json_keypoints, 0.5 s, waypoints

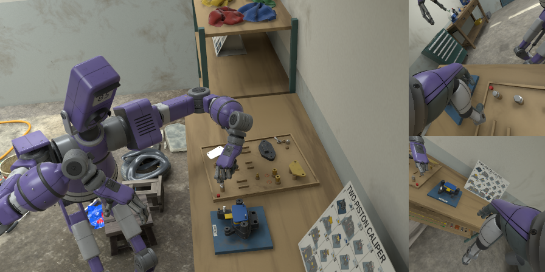R 482 -54 1089, 0 1 -100, 67 74 1, 96, tips 15 -12 123, 21 106 124, 4 106 125, -13 107 122. L 352 401 910, 7 5 -100, -30 95 3, 34, tips 15 -13 111, 15 -80 111, 6 -43 74, -10 -40 66. Base. Camera 1479 -371 2014, -71 43 -55, 56 83 -7
{"right": {"points": [481.6, -55.4, 1209.1, 442.5, -97.3, 1088.8, 520.6, -11.6, 1089.4], "thumb": [15.0, -12.0, 123.1], "index": [21.1, 105.6, 124.2], "middle": [4.0, 106.3, 125.3], "ring": [-12.5, 106.7, 121.6]}, "left": {"points": [344.2, 394.4, 1030.0, 344.3, 426.1, 911.2, 360.4, 375.0, 909.7], "thumb": [15.4, -13.2, 110.6], "index": [15.0, -80.5, 111.4], "middle": [6.4, -43.3, 73.9], "ring": [-9.9, -40.2, 66.0]}, "base": [0.0, 0.0, 0.000]}

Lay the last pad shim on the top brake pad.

{"right": {"points": [481.4, -55.3, 1209.2, 442.3, -97.3, 1088.9, 520.5, -11.6, 1089.5]}, "left": {"points": [216.4, 446.5, 1002.1, 200.9, 474.4, 883.4, 243.9, 442.9, 882.4], "thumb": [15.5, -13.2, 110.6], "index": [14.9, -80.1, 111.4], "middle": [6.4, -43.2, 73.8], "ring": [-9.9, -40.5, 65.6]}, "base": [0.0, -0.1, 0.000]}
